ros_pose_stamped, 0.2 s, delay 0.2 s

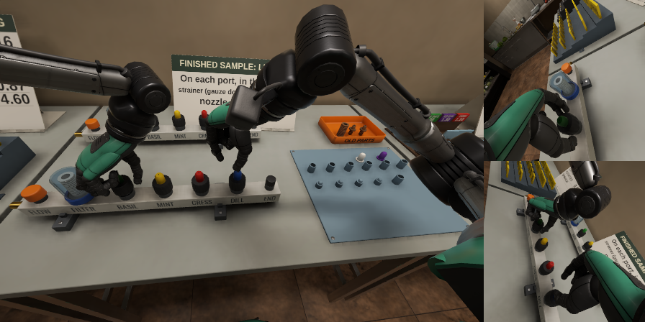R 392 -98 166, 0 0 -100, 82 57 0, 13, tips 15 27 125, 15 67 125, 7 43 74, -10 40 66, -22 39 60. L 463 115 89, 0 -1 -100, 10 -100 1, 44, tips 15 -17 124, 24 -76 125, 6 -77 125, -10 -40 66, -22 -39 60. Base. Head -19 36. Camera 150 -29 407, 67 -26 -69, -32 -95 5
right_pose: {position: {x: 0.3923, y: -0.0976, z: 0.1662}, orientation: {x: -0.461, y: -0.887, z: 0.001, w: 0.001}}
right_gripper: {position: 0.0127}
right_thumb: {thumb_x: 0.0151, thumb_y: 0.0273, thumb_z: 0.1246}
right_index: {index_x: 0.0153, index_y: 0.0668, index_z: 0.1251}
right_middle: {middle_x: 0.0066, middle_y: 0.0432, middle_z: 0.0738}
right_ring: {ring_x: -0.0102, ring_y: 0.0399, ring_z: 0.0659}
right_little: {little_x: -0.0217, little_y: 0.0387, little_z: 0.0598}
left_pose: {position: {x: 0.4632, y: 0.1154, z: 0.0885}, orientation: {x: 0.999, y: 0.050, z: 0.001, w: 0.004}}
left_gripper: {position: 0.0442}
left_thumb: {thumb_x: 0.0149, thumb_y: -0.0173, thumb_z: 0.1245}
left_index: {index_x: 0.0239, index_y: -0.0762, index_z: 0.1253}
left_middle: {middle_x: 0.0064, middle_y: -0.0768, middle_z: 0.1250}
left_ring: {ring_x: -0.0100, ring_y: -0.0403, ring_z: 0.0662}
left_little: {little_x: -0.0215, little_y: -0.0390, little_z: 0.0597}
base: {forward: 0.0000, left: 0.0000, turn_left: 0.000}
head: {pan: -0.330, tilt: 0.620}

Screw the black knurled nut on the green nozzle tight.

right_pose: {position: {x: 0.3924, y: -0.0970, z: 0.1668}, orientation: {x: -0.461, y: -0.887, z: 0.001, w: 0.001}}
right_thumb: {thumb_x: 0.0150, thumb_y: 0.0268, thumb_z: 0.1246}
right_index: {index_x: 0.0152, index_y: 0.0666, index_z: 0.1251}
right_middle: {middle_x: 0.0066, middle_y: 0.0433, middle_z: 0.0739}
right_ring: {ring_x: -0.0103, ring_y: 0.0399, ring_z: 0.0658}
right_little: {little_x: -0.0214, little_y: 0.0387, little_z: 0.0598}
left_pose: {position: {x: 0.4633, y: 0.1160, z: 0.0896}, orientation: {x: 0.999, y: 0.049, z: 0.001, w: 0.004}}
left_gripper: {position: 0.0387}
left_thumb: {thumb_x: 0.0149, thumb_y: -0.0223, thumb_z: 0.1245}
left_index: {index_x: 0.0239, index_y: -0.0722, index_z: 0.1253}
left_middle: {middle_x: 0.0064, middle_y: -0.0728, middle_z: 0.1250}
left_ring: {ring_x: -0.0100, ring_y: -0.0403, ring_z: 0.0663}
left_little: {little_x: -0.0209, little_y: -0.0391, little_z: 0.0591}
base: {forward: 0.0000, left: 0.0001, turn_left: 0.000}
